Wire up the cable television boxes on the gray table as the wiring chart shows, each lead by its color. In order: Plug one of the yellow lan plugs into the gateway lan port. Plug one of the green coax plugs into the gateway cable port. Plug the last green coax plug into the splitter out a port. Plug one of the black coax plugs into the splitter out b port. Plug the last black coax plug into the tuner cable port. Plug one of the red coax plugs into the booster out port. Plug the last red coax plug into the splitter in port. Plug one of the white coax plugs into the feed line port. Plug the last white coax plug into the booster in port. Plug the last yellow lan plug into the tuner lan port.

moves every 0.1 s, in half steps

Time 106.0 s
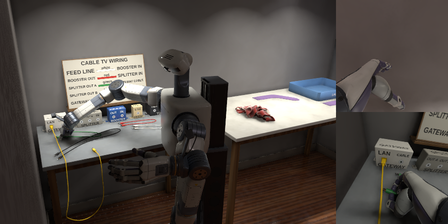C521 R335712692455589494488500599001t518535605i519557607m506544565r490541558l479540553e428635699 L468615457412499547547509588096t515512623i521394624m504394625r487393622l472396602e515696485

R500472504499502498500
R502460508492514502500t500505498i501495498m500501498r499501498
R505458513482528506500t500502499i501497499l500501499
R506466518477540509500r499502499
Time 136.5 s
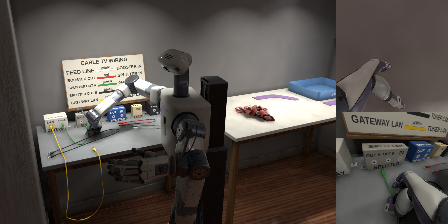C521 R376712711456589512528500596015t517526606i517569608m507543574r490540566l478539560e450633721 L468615457412499547547509588096t515512623i521394624m504394625r487393622l472396602e515696485

hold
hold
hold
hold
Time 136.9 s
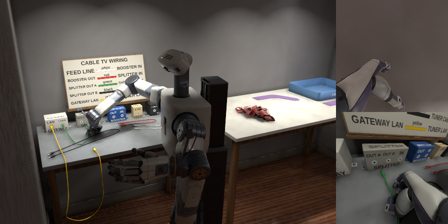C521 R376712711456589512528500596015t517526606i517569608m507543574r490540566l478539560e450633721 L468615457412499547547509588096t515512623i521394624m504394625r487393622l472396602e515696485

hold
hold
hold
hold
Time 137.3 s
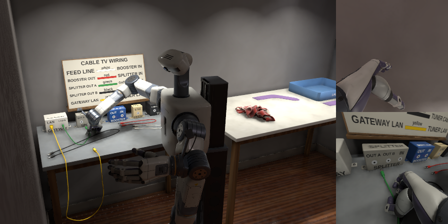C521 R376712711456589512528500596015t517526606i517569608m507543574r490540566l478539560e450633721 L468615457412499547547509588096t515512623i521394624m504394625r487393622l472396602e515696485

hold
hold
hold
hold
hold
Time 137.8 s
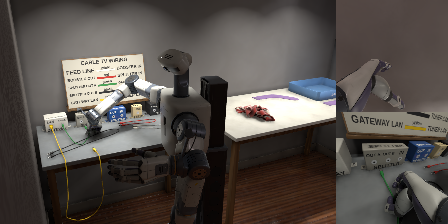C521 R376712711456589512528500596015t517526606i517569608m507543574r490540566l478539560e450633721 L468615457412499547547509588096t515512623i521394624m504394625r487393622l472396602e515696485

R493500508500510500500
R488500519500520500500
R483500523500532500500
R481500527500542500500
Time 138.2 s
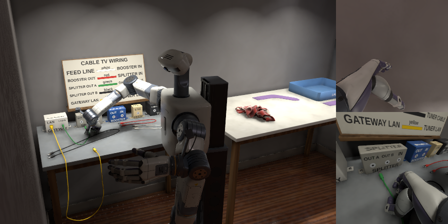C521 R374712714458589518541501591015t517526606i517569608m507543574r490540566l478539560e447634719 L468615457412499547547509588096t515512623i521394624m504394625r487393622l472396602e515696485

R478500529500552500500
R479500531500558500500
R478498529500558500500
R479500528501554497500
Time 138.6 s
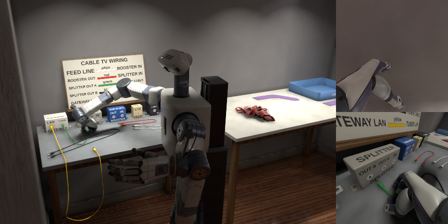C521 R370712720467589531569501572015t517526606i517569608m507543574r490540566l478539560e437636710 L468615457412499547546509588096t515512623i521394624m504394625r487393622l472396602e515696485

R481500527501548497500
R482500524500540500500
R485498522501528502500
R489498520500520500500
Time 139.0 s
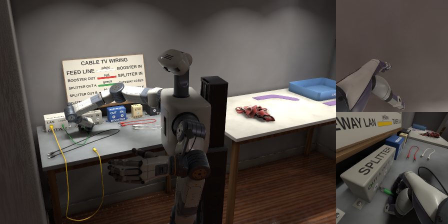C521 R366712726480589540590500544015t517526606i517569608m507543574r490540566l478539560e429640699 L468615457412499547547509588096t515512623i521394624m504394625r487393622l472396602e515696485

R494500513500510500500
hold
hold
R500498500
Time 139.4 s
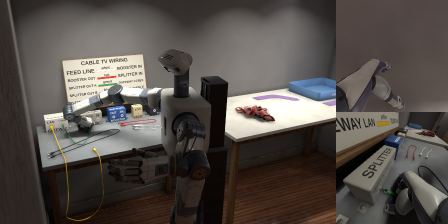C521 R366712728482589541592500540015t517526606i517569608m507543574r490540566l478539560e427642696 L468615457412499547547509588096t515512623i521394624m504394625r487393622l472396602e515696485

hold
hold
R499502503500504500500t500501500i500499500
R499504505501510502500t500503499i500497499r500500499l500500499
R498506504503510501500t500502500i500497500l501500500
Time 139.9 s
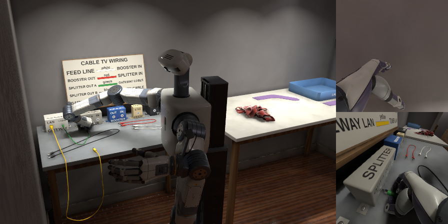C521 R366712729483589542593500537014t517527606i517568607m507543574r490540566l478539560e426643695 L468614457412499547547509588096t515512623i521394624m504394625r487393622l472396602e515696485

R499506503502508499500t500502499i500498499l500500499
Rt501504499i501496499m500500497r500500497l501501498
R499506503t501507498i501494498
Rt500507498i501494498m500500497r500500497l501501497
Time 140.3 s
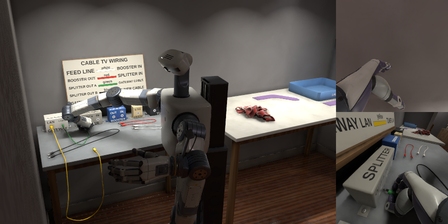C521 R366712729485589543594500534007t518531605i518563606m507543572r490540564l479540558e425644692 L468615457412499547547509588096t515512623i521394624m504394625r487393622l472396602e515696485

Rt500505499i501495499m500500497r500500497
Rt500502501i500499501m500500497l500500498
Ri500499501m500500497r500500497l500500498
Rt500504499i500496499m500500497r500500497l500500498
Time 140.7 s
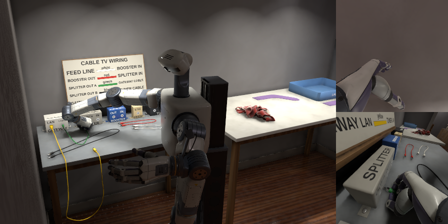C521 R366712729485589543594500534002t518535604i519560606m507543568r490540561l479540555e425644692 L469615457412499547547509588096t515512623i521394624m504394625r487393622l472396602e515696485

Rt500505498m500500497l500501498
Rt500506498i501494498m500500497r500501498l500501498
Rr500501498l500501498
Ri501494498m500501498l500501498
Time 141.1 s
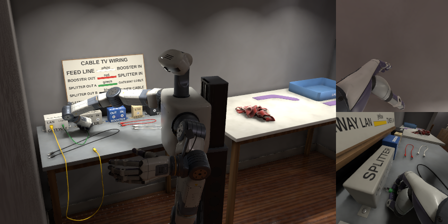C521 R366712729485589543594500534000t518536604i518559606m507543565r490540558l478541553e425644692 L469615457412499547547509588096t515512623i521394624m504394625r487393622l472396602e515696485

Rt501506498r500501499
R499502498t501507497i501493497
R500492493t501508497i502492497m500501499r499501499
R504478486498500501500r499501499
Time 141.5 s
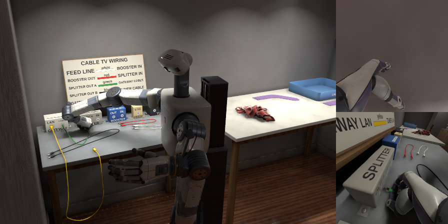C521 R366712729485589543594500534000t518537604i519559607m507544563r490541557l478542551e425644693 L468615457412499547547509588096t515512623i521394624m504394625r487393622l472396602e515696485

R508458477495500507500t500506498i501493497
R508450470488498516500r500502499e533444557
R501458474481494527500t501506497e546450568
R496474481476492535500t502508497i502492496
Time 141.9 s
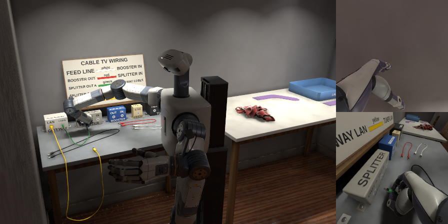C521 R366703723474589536593513535000t517537605i518559607m507545563r490543556l478542551e432634704 L469615457412499547547509588096t515512623i521394624m504394625r487393622l472396602e515696485

R491490489475490537500t502508496
R490500494476492535500t502509496i502491495
R491506496479492528500
R494508497483494523500t501507497i500492496
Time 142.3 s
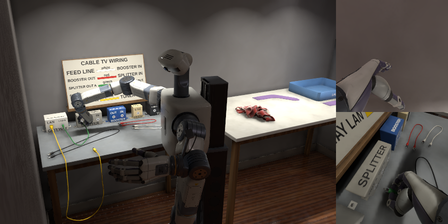C521 R363702720451585519584541536000t518537605i520559607m507545563r490543556l478542551e442633715 L468614457412499547547509588096t515512623i521394624m504394625r487393622l472396602e515696485

R496508498488496516500t501506498i500493497
R499508498493498511500t501503499i500496498
R499506498496498505500
hold
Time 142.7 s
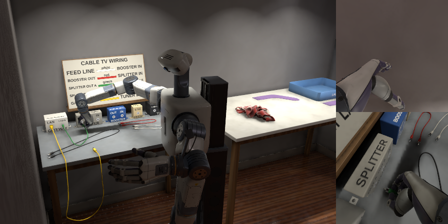C521 R363704720443581513579550535001t518536605i519559607m507545563r490543556l478542551e446633718 L468614457412499547547509588096t515512623i521394624m504394625r487393622l472396602e515696485

hold
hold
R497498506504502502500i500495498
R495498515506504503500
R492498518509504504500
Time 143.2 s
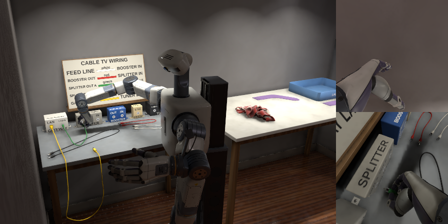C521 R362703721442580516579550535001t518536606i518559608m507545563r490543556l478542551e446633718 L468615457412499547547509588096t515512623i521394624m504394625r487393622l472396602e515696485

R492498518509504504500t501504498
R493498516506504503500
R495500515
R494500513
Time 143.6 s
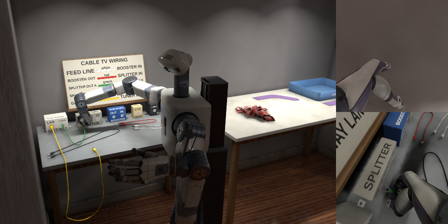C521 R360703725441578521579550536001t518536606i518559608m507545563r490543556l478542551e445634718 L468615457412499547547509588096t515512623i521394624m504394625r487393622l472396602e515696485

R495500512
R494500510
R496500509
R496500509
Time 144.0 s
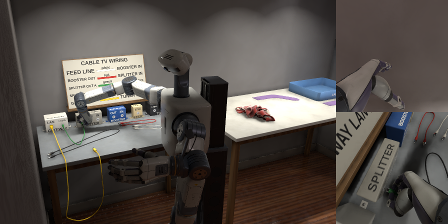C521 R359703727441578521579550536001t518536605i518559608m507545563r490543556l478542551e445634717 L468615457412499547546509588096t515512623i521394624m504394625r487393622l472396602e515696485

R497500511t501506498i501494497
R496502509t501507497i501493496
Rt502508497i502492496
Rt503509496i502491495
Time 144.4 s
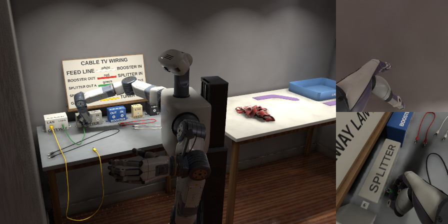C521 R359703728441578521579550536000t517536605i518559607m507545563r490543556l478542551e445634717 L469615457412499547547509588096t515512623i521394624m504394625r487393622l472396602e515696485

Rt503510495i502490494
Ri502489494
R498500508t503515491i503485490
R498500513t504518490i504483489
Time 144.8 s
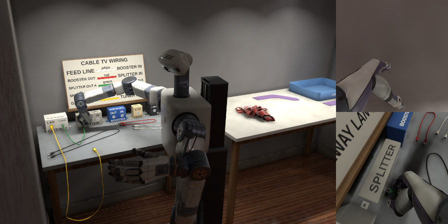C521 R359703728441578521579550536000t518537605i519559607m507545563r490543556l478542551e445634717 L468615457412499547547509588096t515512623i521394624m504394625r487393622l472396602e515696485

R496500516i504482488
R495500519
R495500519
R494500522
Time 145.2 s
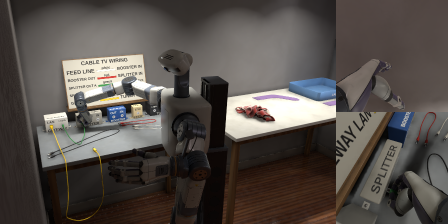C521 R359703729441578520579550536000t517537605i518559608m507545563r490543556l478542551e444634717 L469615457412499547546509588096t515512623i521394624m504394625r487393622l472396602e515696485

R495500519
R496500521t504518489i504482489
hold
R496500521
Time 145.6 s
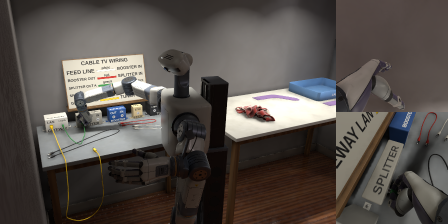C521 R358703730441578520579550536000t515538605i518559608m507545563r490543556l478542551e444634717 L469615457412498547546509588096t515512623i521394624m504394625r487393622l472396602e515696485

hold
hold
hold
R500500504
R503500494
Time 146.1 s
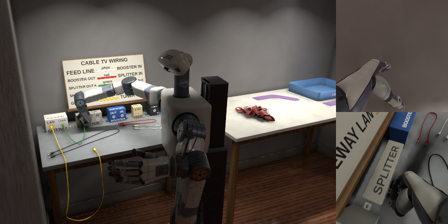C521 R358703730441578520579550536000t515538605i518559608m507545563r490543556l478542551e444634717 L469615457412498547546509588096t515512623i521394624m504394625r487393622l472396602e515696485

R504500491
R504498491
Rt503516490i503484489
R503498494t503518488i504482488
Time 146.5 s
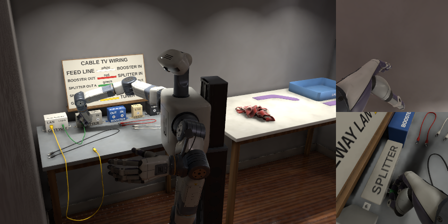C521 R359703729441578521579550536000t517537606i519559608m507545563r490543556l478542551e445634717 L468614458412499547547509588096t515512623i521394624m504394625r487393622l472396602e515696485

hold
hold
Rt502510495i502490495
Rt501500500i501500500
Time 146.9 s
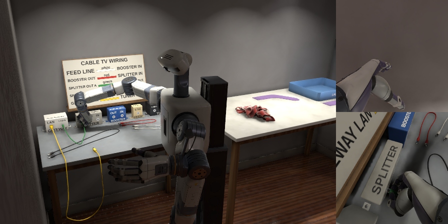C521 R359703729441578521579550536000t517537606i519559608m507545563r490543556l478542551e445634717 L468614458412499547547509588096t515512623i521394624m504394625r487393622l472396602e515696485

Rt500498500i500502500
Rt500495501i499504499
Rt500492500i499507499m500499503r500499502l500499501
Ri499507499m500499507r500496503l500500503
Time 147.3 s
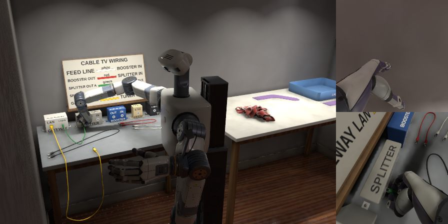C521 R359703728441578521579550536006t517533606i519563608m507545563r490543556l478542551e445634717 L468615457412499547546509588096t515512623i521394624m504394625r487393622l472396602e515696485

Ri499504500m500498507r500499505l500499503
Ri499500500m500499507r500499504l501498506
Rm500500505r500502505
Rr500499505l500500503
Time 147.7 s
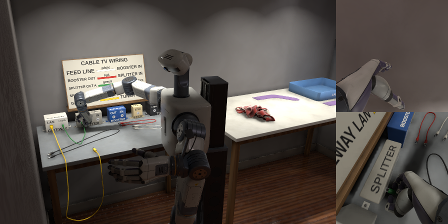C521 R359703728441578521579550536011t518528606i518566608m507543572r490541562l478539557e445634717 L468615457412499547547509588096t515512623i521394624m504394625r487393622l472396602e515696485

R505494497r500499504l500500502
R512482493
R523466487m500500501r500500501
R534452478l501500501
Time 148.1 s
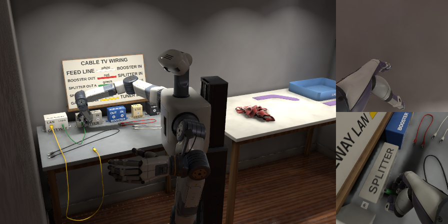C521 R361699727441578521579550536011t518528606i517566608m507543574r490540566l478539559e447633719 L468615457412499547547509588096t515512623i521394624m504394625r487393622l472396602e515696485

R538450469
R533456465
R523468468
R517478477
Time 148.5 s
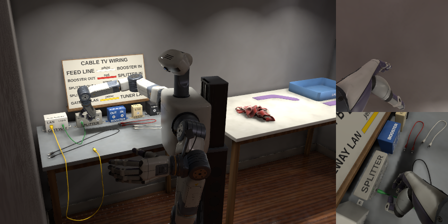C521 R368690721441578521579550536011t518528606i517566608m507543574r490540566l479539559e452631723 L469614457412499547546509588096t515512623i521394624m504394625r487393622l472396602e515696485

R508488486
R504496495
hold
R500500500
hold
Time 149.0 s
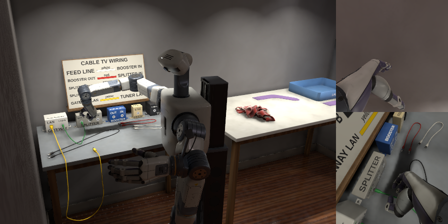C521 R369688718441578521579550536011t518528606i517566608m507543574r490540566l479539559e453631723 L468615457412499547547509588096t515512623i521394624m504394625r487393622l472396602e515696485

B499501499
B498509489
B496523471
B492538455
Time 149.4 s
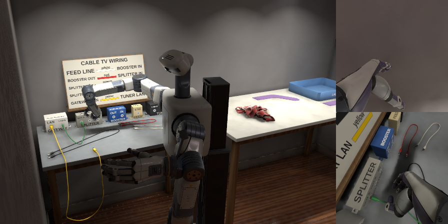C521 R379689722442578524581550531011t518528606i517566608m507543574r490540566l479539559e460631722 L462614456414499552552510585096t515512623i521394624m504394625r487393622l472396602e512696482

B490546446
B489543448
B489533459
B493519477
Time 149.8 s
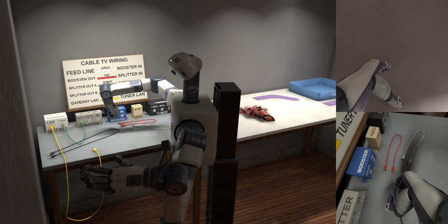C521 R406688725446578532584550520011t518528606i517566608m507543574r490540566l479539559e487631714 L452615449423498563563509577096t515512623i521394624m504394625r487393622l472396602e503696469

hold
hold
hold
hold
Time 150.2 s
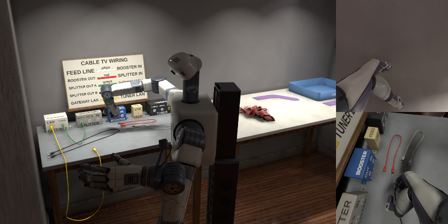C521 R406688726446578532584550519011t518528606i517566608m507543574r490540566l479539559e489631714 L451614450423499564563509577096t515512623i521394624m504394625r487393622l472396602e502696468

hold
hold
hold
hold
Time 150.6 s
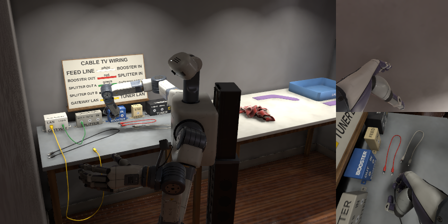C521 R406688725446578532584550519011t518528606i517566608m507543574r490540566l479539559e489631713 L451615450423499564563509577096t515512623i521394624m504394625r487393622l472396602e502696468

hold
hold
R508506498502496496500t500502500i500498499
R516512495504488491500t500506498i501494497m500500498r500500498l500500498
R523518491506478483500t500503499i500497499m499500500r500500499l500499500
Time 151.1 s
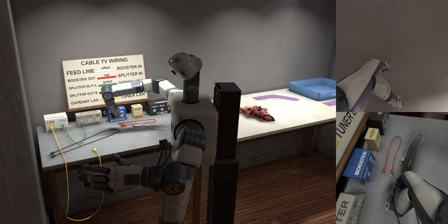C521 R408689725447579531585547523009t518530606i518564607m507543574r490540566l479539559e490631714 L451615450423499564563509577096t515512623i521394624m504394625r487393622l472396602e502696468

R527520491511470475500t500506498i501494498m500500497r500500498l500500498
R531524489515460470500t500499501i500500501m500500501r500500501l500500501
R532528488516456468500t501503499i501496499m500500498r500500499l500501499
R533530490515456466500t500496502i499503502m500500502r500500502l500500502
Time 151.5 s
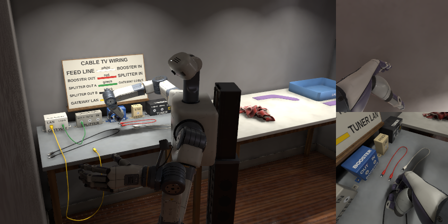C521 R414695722457586526583527550004t518533605i518561606m506543573r490540565l479539559e491632714 L451615450423499564563509577096t515512623i521394624m504394625r487393622l472396602e502696468

R531532489515460466500
R526532492514466471500
R518530492510472478500
R513526495507480484500
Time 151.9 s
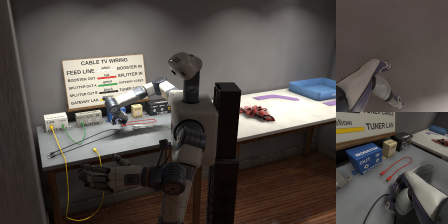C521 R420701721469592525570505571008t518530607i518563608m507543574r490540566l478539560e491633714 L451615450423499564563509577096t515512623i521394624m504394625r487393622l472396602e502696468

R508522498505486488500
R504514500
hold
R500500500
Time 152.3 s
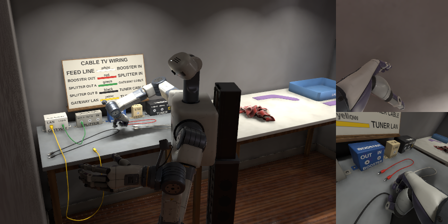C521 R422704720472593525566500575008t518530607i518563608m507543574r490540566l478539560e491634714 L451615450423499564563509577096t515512623i521394624m504394625r487393622l472396602e502696468

hold
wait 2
R499510498
R498522497
R496532498500498500500
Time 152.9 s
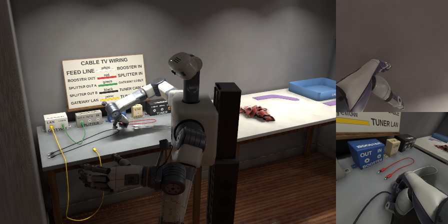C521 R421707720472593525566500575008t518530607i518563608m507543574r490540566l478539560e490634714 L451615450423499564563509577096t515512623i521394624m504394625r487393622l472396602e502696468

R496534498
R496530498
R499520498
R500512500
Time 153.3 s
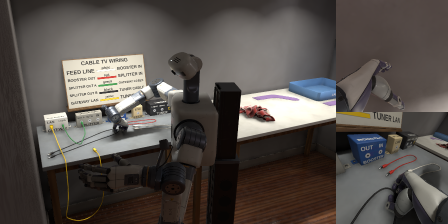C521 R420712719471593525565500576008t518530606i518563608m507543574r490540566l478539560e488636713 L451615450423499564563509577096t515512623i521394624m504394625r487393622l472396602e502696468

hold
Rt499500500
hold
Ri500501501
Rt499505501i500496501
hold
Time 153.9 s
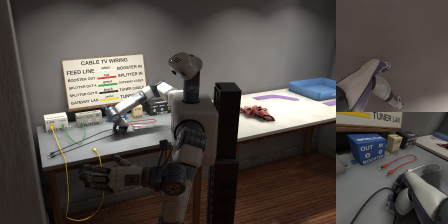C521 R420712719471593525565500576007t518531606i518563607m507543574r490540566l478539560e488636713 L451615450423499564563509577096t515512623i521394624m504394625r487393622l472396602e502696468

Ri500495500
Ri501495500
Ri501495500
Rt500497500i501495500
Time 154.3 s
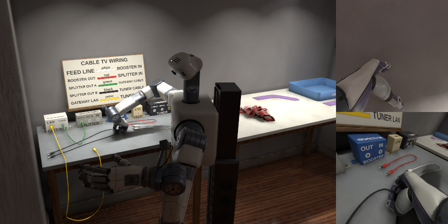C521 R420712719471593524565500576000t518535606i519556608m507543574r490540566l478539560e488636713 L451615450423499564563509577096t515512623i521394624m504394625r487393622l472396602e502696468

Ri500495500
Ri500495500
Ri500496500
Ri500496500
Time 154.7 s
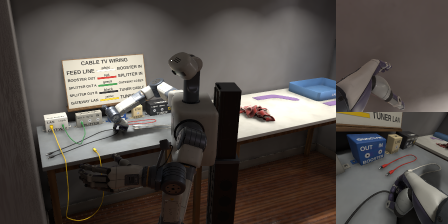C521 R421712720471593525565500576000t518533605i519551607m507543574r490540566l478539560e488636713 L451615450423499564563509577096t515512623i521394624m504394625r487393622l472396602e502696468

Ri500496500
Rt499500500i500499500
Rt500504499i501497498m500500499r500500498l501500498
Rt500507498i501495497m500500497r500500497l501500497
